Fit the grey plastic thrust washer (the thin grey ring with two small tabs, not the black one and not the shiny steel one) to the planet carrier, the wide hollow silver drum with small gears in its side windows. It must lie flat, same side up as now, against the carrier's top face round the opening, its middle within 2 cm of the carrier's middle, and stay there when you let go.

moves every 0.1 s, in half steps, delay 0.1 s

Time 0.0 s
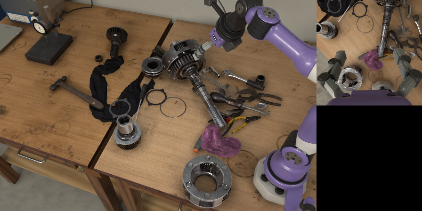C550 R528629404471588538584504555082

hold
R491506501
R480516503501498498500
R461532506505492493500
R441546509508484490500
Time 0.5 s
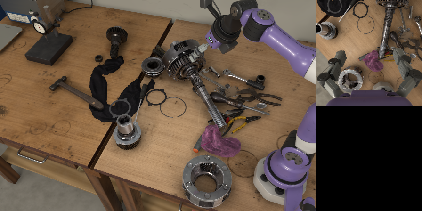C550 R525631405472588538583502556082

R428554509510476491500
R425554510512470492500
R430550509512466496500
R437546508513464501460
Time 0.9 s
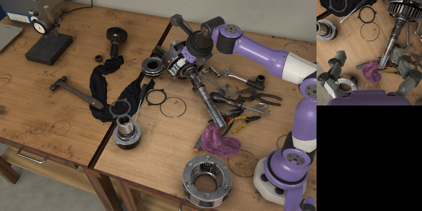C550 R509643407471587540571491570082

R444542506510464506460
R447536505508464512460
R448534506507466516460
R449536504504466519460
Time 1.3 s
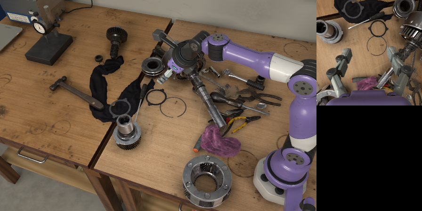C550 R497652409457583536550488586056

R443540504498468521479
R436544505493470523500
R429550507489468522500
R424560507489468517500
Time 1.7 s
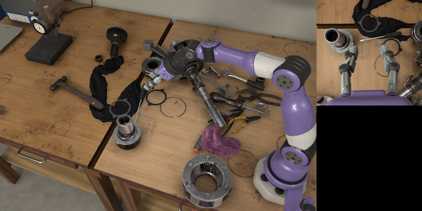C550 R483662410438575522529497596042

R424566509492466514500
R426566508499464513500
R431570507506466511500
R434574509506468511500
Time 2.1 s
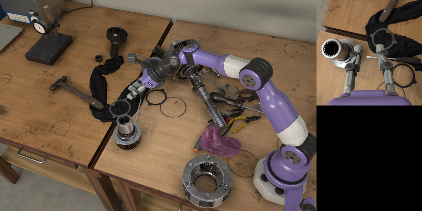C550 R467677411429570501503502600026

R444572506505474510500
R457566507503482508500
R470552506502490505500
R483538504
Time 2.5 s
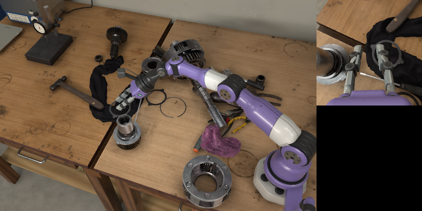C550 R455692412426566491486498599026

R490520503
hold
hold
hold
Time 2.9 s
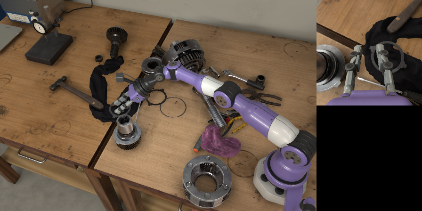C550 R453696413425565491486498599026

hold
R501510503
R501520503
R500532504
R502540505
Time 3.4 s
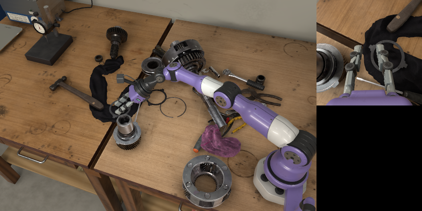C550 R454699413425565491486498599026

R502542505
R500538504
R499528502
R500518500
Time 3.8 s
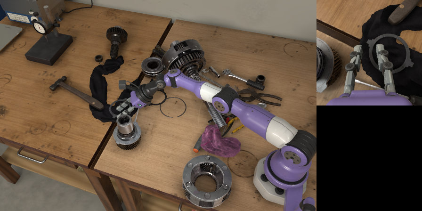C550 R454707414425565491486498599026

hold
R500504500
hold
R500500500500500500490
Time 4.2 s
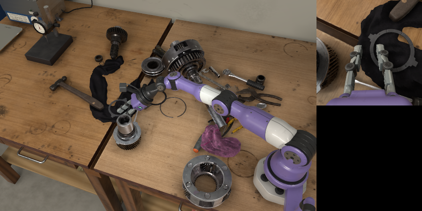C550 R454709414425565491486498599026

R500498500500500500490
R500500500500500500490
hold
R500500500
R500500500500500500490
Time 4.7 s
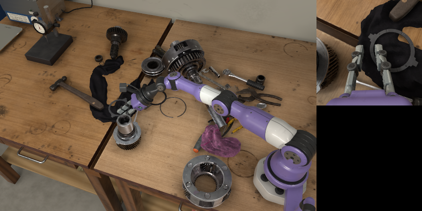C550 R454709414425565491486498599017

R500500500500500500492
R500500500500500500494
hold
hold
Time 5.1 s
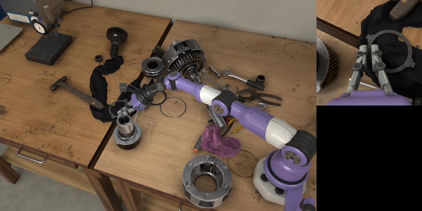C550 R454709414425565491486498599007

R500496500
R500488500
R500478500
R500468500
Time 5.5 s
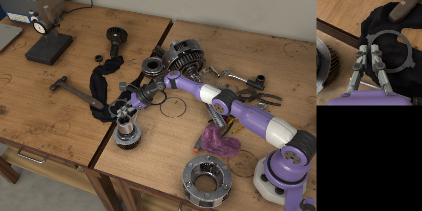C550 R454707414425565491486498599007

R500464500
R500466500
R500472500
R500482500
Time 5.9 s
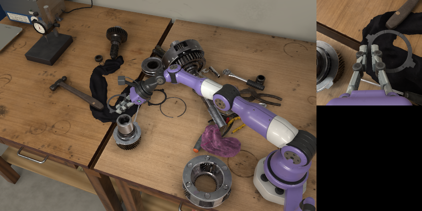C550 R454699414425565491486498599007

R500490500
hold
hold
hold
R503484497
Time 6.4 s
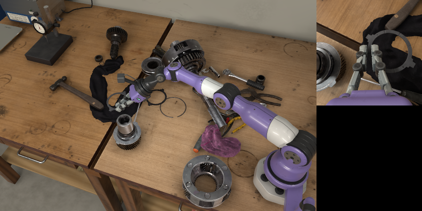C550 R454698414425565491486498599007

R507464492500498500500
R515440484500490500500
R524422477500480500500
R536416467500474500500
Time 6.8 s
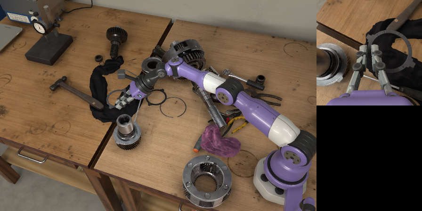C550 R456690412425565488483498598007

R549418457500470500500
R560430444500466500500
R570446437498462499500
R575464433498460499500
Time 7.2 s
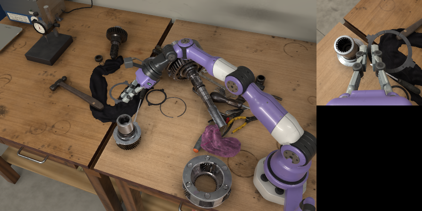C550 R466673403429565473462497592007

R578480432499460497500
R579490430499460497500
R579496430500460500500
R579500428502462501500
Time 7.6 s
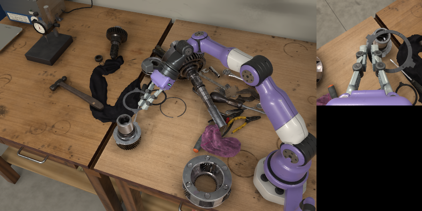C550 R485667387442565452434497575007

R581502429504464500500
R584502427506464500500
R586502428507462498500
R586506428505462498500
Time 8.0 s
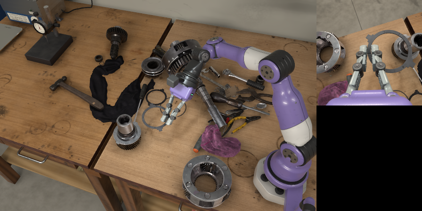C550 R500667373453567442419494558007

R584510427505462498500
R581518430501462496500
R577526435495462496500
R570536441490464494500
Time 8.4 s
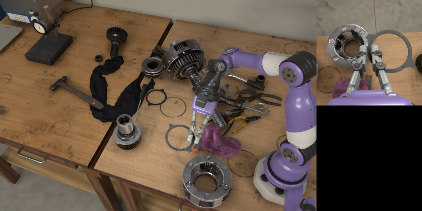C550 R518669357471569434406493534007

R563544449488466493500
R550552459491476495500
R537554471496486499500
R522544481500492500500
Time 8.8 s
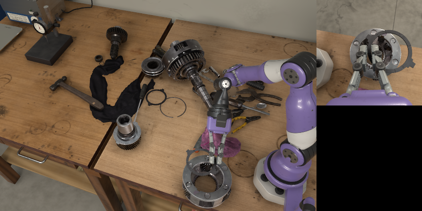C550 R532678346489565425401498512007

R513530490
R505514498
R502504501
R500500500
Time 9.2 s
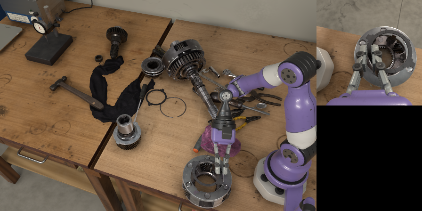C550 R535685343492565424400498509007

hold
hold
R500504500
R502510501
R502516501
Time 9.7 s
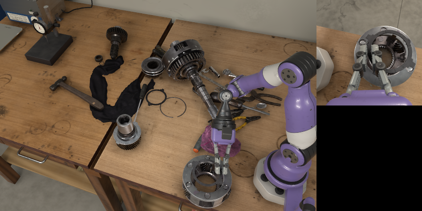C550 R535686343492565424400498509007

R502520501
R502522501
R501520503
R502514501
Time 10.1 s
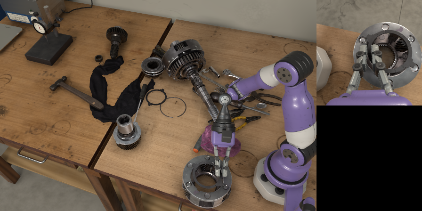C550 R536691343492565424400498509007

R500508500
R500504500
R500502500
hold
